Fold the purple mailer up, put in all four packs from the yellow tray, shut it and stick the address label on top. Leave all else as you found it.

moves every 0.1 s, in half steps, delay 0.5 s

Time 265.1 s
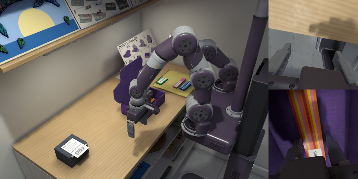C534 R510741551501600500581500442055e552629543 L499702458500600500557500582094e543591455

R604446562499502498500
R620476573499504498500
R627492576501506497500
R629498577
R629500577501504497500
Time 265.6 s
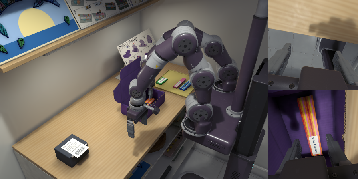C534 R517717555499600500581501442088e565611543 L499702458500600500557500582094e543591455

R628502578501506497500e559480541
R625504584e553486547 Le496498500
R619510590502504496500
R608516592502504496500
R595516586503504498500
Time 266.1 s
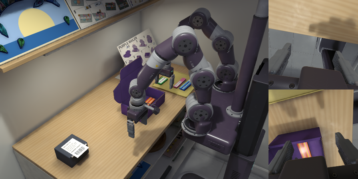C534 R552714576499600499579500438094e584601553 L499702458500600500557500582094e543591455

R580514574
R564512559501502497500
R544508539501502497500
R521504518
hold
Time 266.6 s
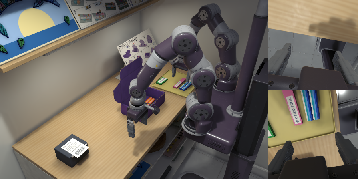C534 R576717596499600499577500436094e597601566 L499702459500600500557500582094e542590455

hold
R502498499
R506508506502500499460e503514498 Le513510499
R514528515500500500460
R521544522500500500463
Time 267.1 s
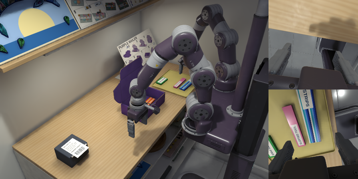C534 R585719605500600499576500435094e601603572 L499702459500600500557500582094e542590455

R525554529
R523560525
R518558517
R510550508
R506538501
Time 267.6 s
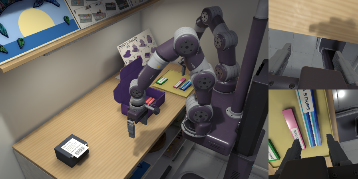C534 R588724608500600500576500435052e601608575 L499702458500600500557500582094e544592455

R502526499
R501518497
R502510499
R502504499
hold
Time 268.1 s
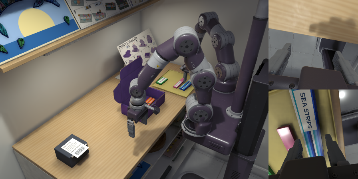C534 R591738612500600500576500435052e600618585 L499702459500600500557500582094e544592455

hold
R502498499500500500460
R502498499500500500460
R502498499500500500460
hold
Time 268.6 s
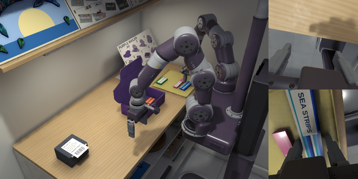C534 R591741612500600500576500435052e600620586 L499702459500600500557500582094e544592455

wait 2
R499474498
R500450496
R497426488
R493414478
R478406462
R462410444498498501500
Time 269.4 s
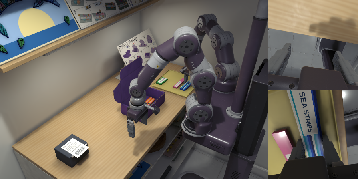C534 R591741612500600500576499435040e600619585 L499702459500600500557500582094e544592455

R433438424498496501500
R410470410498496501500
R395490406498496501500
R392498405497494502500
R392500408497494502500
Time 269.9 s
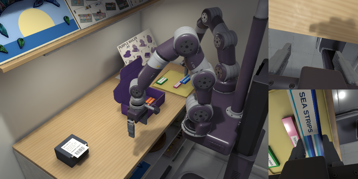C534 R588721606500600501576500435040e602604569 L499702459500600500557500582094e544592455

R387498411
R382496419497496502500
R378496424
R376496425498496504500
R380498427
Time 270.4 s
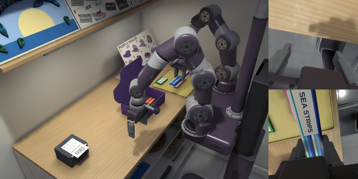C534 R564715584501600501579500439040e590601555 L499702459500600500557500582094e544592455

R381500429
R385508431
R412540447
R442572465
R475584483
